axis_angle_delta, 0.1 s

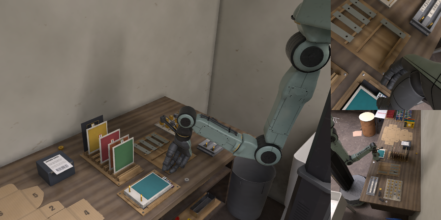R 378 321 64, -5 62 -78, 23 -75 -62, 31, tips 19 32 148, 31 82 150, 8 82 150, -13 49 79. Base. Camera -426 928 899, 71 -51 -48, -57 -82 3

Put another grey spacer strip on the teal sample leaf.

position: 0.0 -1.5 0.3; rotation: -0.44 -0.12 0.89 8.4; gripper: 3.0; thumb: 0.0 -0.1 0.0; index: 0.0 0.0 0.0; middle: 0.0 -0.1 0.0; ring: 0.0 0.0 0.0
base: 0.0 0.0 0.0
